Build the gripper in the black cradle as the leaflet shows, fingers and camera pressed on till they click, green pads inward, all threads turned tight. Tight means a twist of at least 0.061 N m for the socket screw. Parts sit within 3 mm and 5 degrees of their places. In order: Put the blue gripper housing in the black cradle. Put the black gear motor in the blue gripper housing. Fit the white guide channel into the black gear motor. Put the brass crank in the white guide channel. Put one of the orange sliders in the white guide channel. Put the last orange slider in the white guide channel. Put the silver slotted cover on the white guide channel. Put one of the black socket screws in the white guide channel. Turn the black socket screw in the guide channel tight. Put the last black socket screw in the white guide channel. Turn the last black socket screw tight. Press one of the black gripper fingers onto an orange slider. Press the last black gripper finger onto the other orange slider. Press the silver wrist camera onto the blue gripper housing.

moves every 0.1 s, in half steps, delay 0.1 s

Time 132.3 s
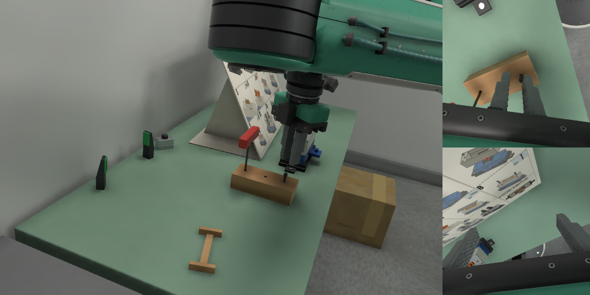C524 R559550552500600500567500574110e650510568 L546586432500600501556501417018e512509349

L499500490
hold
L502498501
L503500499500496500504
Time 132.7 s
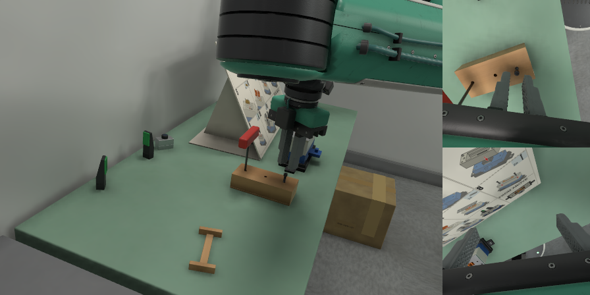C524 R559550552500600500567500574110e650510568 L545587430500600500560500420018e514510344

L503502499500480500500
L503504499500464500500
L502506501498448499500
L502508501498440499500
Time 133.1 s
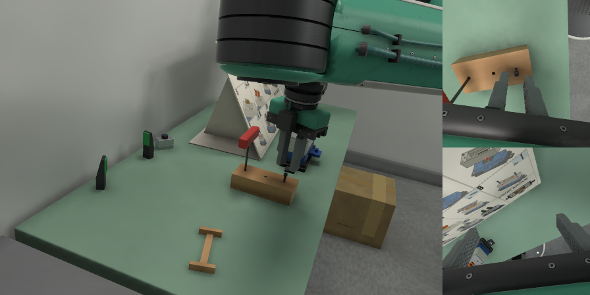C524 R559550552500600500567500574110e650510568 L545588429500600500574500432022e514510344

L504510500500448500500
L504512500500464500500e497500510
L503514499500480500500
L503516499
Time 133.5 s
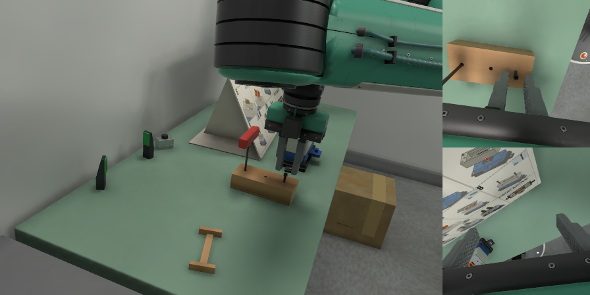C524 R559550552500600500567500574110e650510568 L545590429501600500592499460022e513511345

L503512499
hold
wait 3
L503498499499500502478
hold
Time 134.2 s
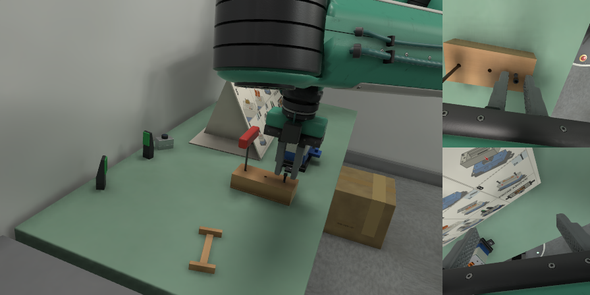C524 R559550552500600500567500574110e650511568 L545593430501600500592499461022e513512346

hold
hold
L502494501
L502478501
